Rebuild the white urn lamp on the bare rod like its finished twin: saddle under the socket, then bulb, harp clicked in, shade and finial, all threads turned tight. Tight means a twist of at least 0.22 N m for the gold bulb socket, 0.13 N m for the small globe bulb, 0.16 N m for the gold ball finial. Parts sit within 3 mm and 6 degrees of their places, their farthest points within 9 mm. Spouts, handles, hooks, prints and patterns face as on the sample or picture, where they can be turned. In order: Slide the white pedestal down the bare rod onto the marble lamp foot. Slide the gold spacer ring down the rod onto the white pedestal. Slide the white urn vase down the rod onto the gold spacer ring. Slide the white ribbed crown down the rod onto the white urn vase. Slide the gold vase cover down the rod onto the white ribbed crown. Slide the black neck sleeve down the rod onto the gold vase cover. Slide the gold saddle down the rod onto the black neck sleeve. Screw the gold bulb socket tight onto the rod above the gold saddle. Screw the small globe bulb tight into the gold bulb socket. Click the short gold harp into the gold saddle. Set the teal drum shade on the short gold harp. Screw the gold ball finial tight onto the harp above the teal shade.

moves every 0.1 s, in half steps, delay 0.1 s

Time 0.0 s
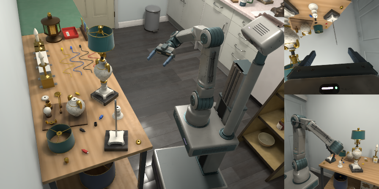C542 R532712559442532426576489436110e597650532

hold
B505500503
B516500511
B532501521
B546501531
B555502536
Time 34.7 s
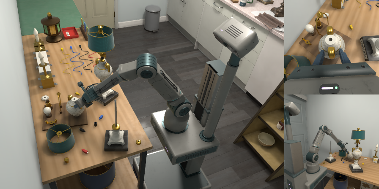C542 R418768520449577539560500580049e514666485

R500500500500498500460
R500500500500500500460
R500500500500500500490
R500500500500500500490
R500500500500500500490
hold
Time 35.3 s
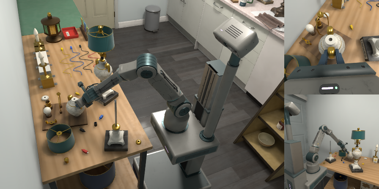C542 R418768520448577538559500580025e514666485

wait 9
Re500496520
Re499494534
R499500502498500499500e498494539
Re498494536
R500500500
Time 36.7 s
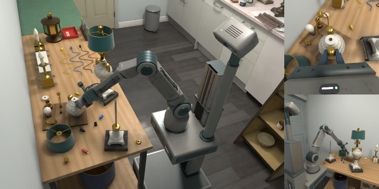C542 R418768520449577538560500580025e514665491

hold
hold
R502500501500490500500
R504498505500480500500
R504498508498470499500
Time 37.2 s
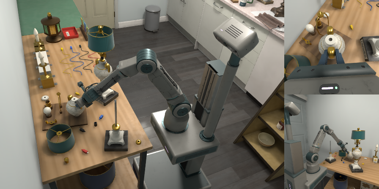C542 R418768520447577536556500583025e515664494

R504496508500464500500e516488535
R506496509500462500500e515488537
R504494511500462500500e514490541
R503494510499462502500e513492555
R503494510500464503500
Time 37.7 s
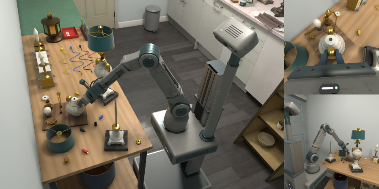C542 R419768523440577519529500596025e518662502

R502498507499474504500
R501496506501484508500e494502452
R499490502501488511500e490504421
R496488502503490512500
R496488505501488516500
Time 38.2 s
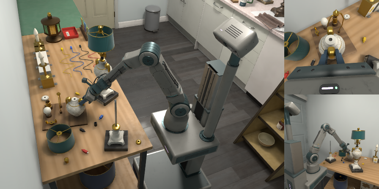C542 R420768524433574504506500600025e517662500

R497488508500484520500
R497486508500480523500
R500486507499478524500
R500478507497482523500
R501466506499490514500
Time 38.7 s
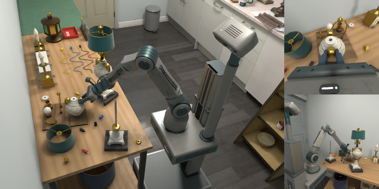C542 R419767525423563493491501600025e514664499

R502450501500494507500
R504432498
R508422493498494506500
R516406479498486506500
R526392462498476506500
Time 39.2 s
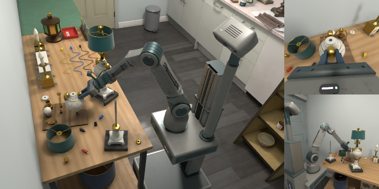C542 R419755525421560487484501599025e522660502

R537384442500468507500
R546382430500460507500
R553384425498452506500
R556388427499448504500
R558394431499446504500
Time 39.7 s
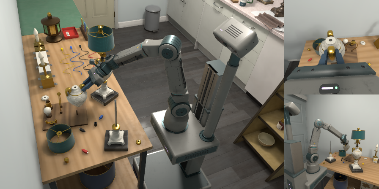C542 R429728511429559462454501589025e543652505

R559398437498444506500
R561402443496444505500
R563404450496444505500
R570406455496444505500
R576406460496444505500
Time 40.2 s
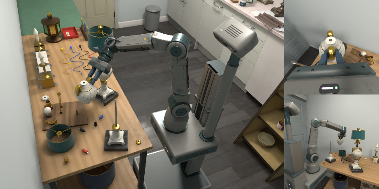C542 R445703495456559432417501555025e552650506

R582408465495444504500
R590416468495446504500
R595434475495452504500
R590454478495462504500
R569478482495476504500
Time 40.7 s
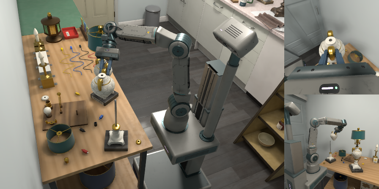C542 R467682487493559419400501509025e555650506

R544496486494486501500
R524504488496492499500
R513502493496494499500
hold
hold
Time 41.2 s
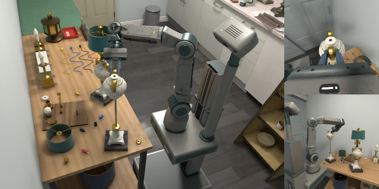C542 R478681483504558419400500496025e561649507

R499494502493500500500
hold
hold
R502498501493502500500
R502502501
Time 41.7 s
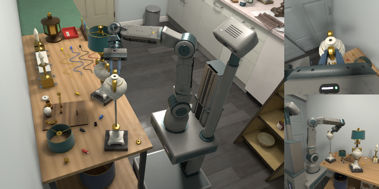C542 R478681483504557418400500495025e560649507

R500508503493502500500
R500510500493500500500
R500510500
R502510501
R502512501
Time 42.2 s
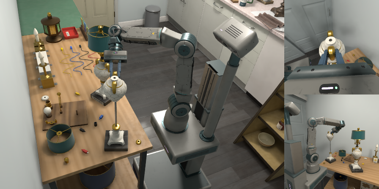C542 R478685483503555416400501496025e560649507

R502516501
R500530500
R502546501
R500562503
R502576501
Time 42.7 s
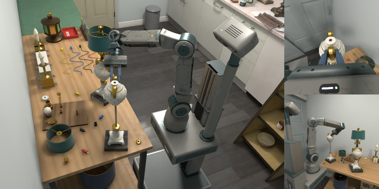C542 R478693483503555416400500497025e559649507

R500584500
R502584501
R500582503
R500582503
R502578501
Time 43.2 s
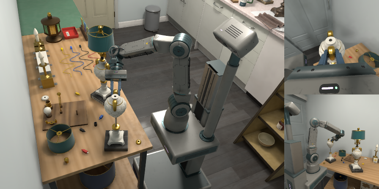C542 R478715483503555416400500497025e553650506

R502568501
R502548501
R500530503
R502518501
R502510501
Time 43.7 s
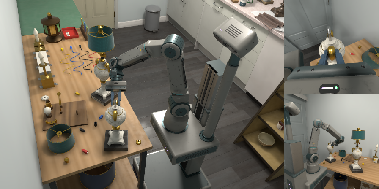C542 R478733483503555416400500497025e544651505

R502504501
hold
hold
hold
R501500498501500498512
hold
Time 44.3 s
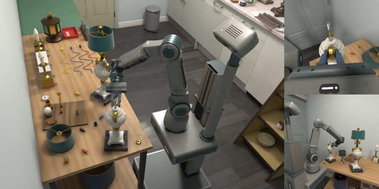C542 R478734483503554416400500497025e543652505

hold
hold
hold
hold
R499490514
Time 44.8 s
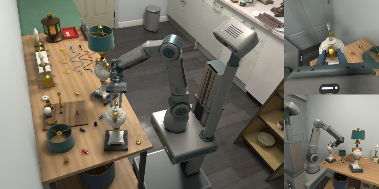C542 R478734483503555416400501497037e543652505

R498480529
R496478535502506501500
R493482532504514501500
R486488532506528499500
R478494536507542498500
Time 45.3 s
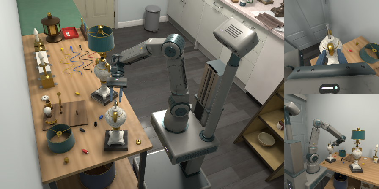C542 R477730490497556417400501504037e545651507

R468498541506550499500
R461498548503552500500
R451500553499554502500
R447500555496554502500
R446500554496554502500
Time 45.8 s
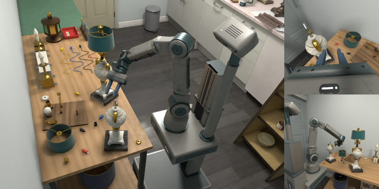C542 R467730502462558428412501548037e554650508

R444502553496554505500
R444502550495552506500
R446500547495552506500
R447502543497552508500
R451500538497552508500
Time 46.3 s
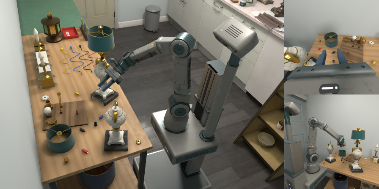C542 R451730517428552455448501585037e557649508

R456500532497552508500
R462498524498552506500
R473498515500550503500
R484498508503548500500
R502498501502538494500
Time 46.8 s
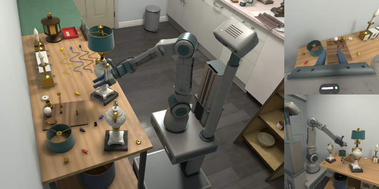C542 R443730523414549488487500599037e560649507

R515496494500528490500
R520494493499524489500
R524496491500522487500
R551496486499520479500
R586494480496520466500e579506485
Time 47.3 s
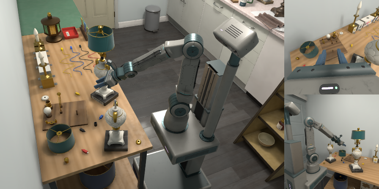C542 R450729521421560511513500599037e571649504

R613490478493514460500e596512503
R625492482491508456500e597518519
R621492490491500456500
R615492498492496458500
R593494501494496465500
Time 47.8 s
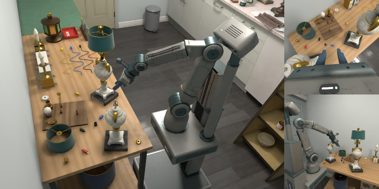C542 R477727517446583510519500598037e591652507

R565496504495496476500
R535498504498498486500
hold
R502500501500500497500
hold
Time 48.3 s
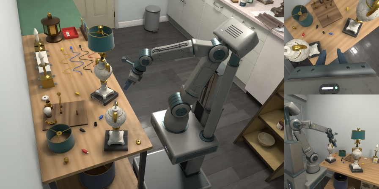C542 R489726517459591507516500599037e600655509

hold
B499500503
B498500509
B495500519
B493500529
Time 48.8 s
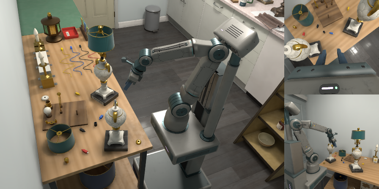C542 R490726515459591506514500599037e600655510

B490500537
B488500544
B486499552
R500498500 B485499559
B484499565
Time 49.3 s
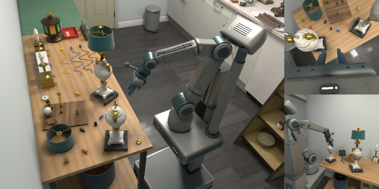C542 R496726502459591499497500600037e606655517

R500500497 B482499569
B480499575
B479498579
B479498582
B479498583
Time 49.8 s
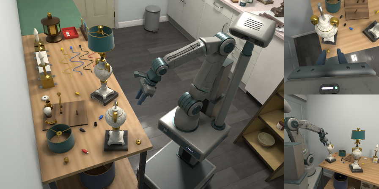C542 R509726486460591488472500596037e611655525

B478498583
B478498584
B478498584
B479498582
B479498579
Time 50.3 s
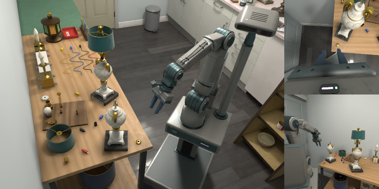C542 R531726469466591476442500581037e614655542

B480498575
B481498571
B483498566
B485499559
R499500502 B487499552
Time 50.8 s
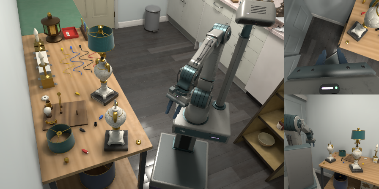C542 R550726463473591469424500565037e614655552

B488499546
B490499540
B492499530
R498500499 B495499521
B497499512
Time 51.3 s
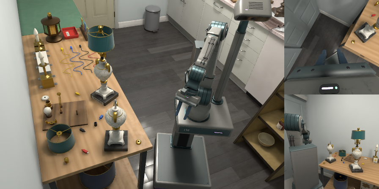C542 R561726462478591465416500554037e612655560

B498499503
B492499490
B481500473
R499500504 B469500453
R498498506 B461502435
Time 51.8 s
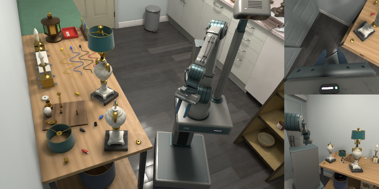C542 R559726471476591466418500557037e613655567

B454503424
R499500502500502500500 B451504418
R499500502 B450504421
B453504425
B457504434
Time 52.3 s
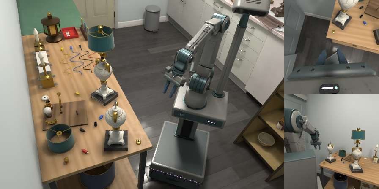C542 R546726506469591473434500575037e620655585

B465503446
R501500498 B475502462
B488502480
R501502496500498500500 B499501491
B508501490
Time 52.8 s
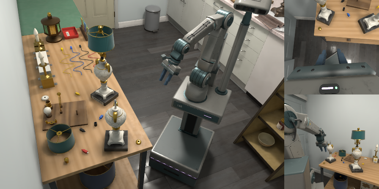C542 R542726529465591477446500584037e629655597

R500500497 B516501478
B525501463
R498500499 B532500449
B538499437
B543498428
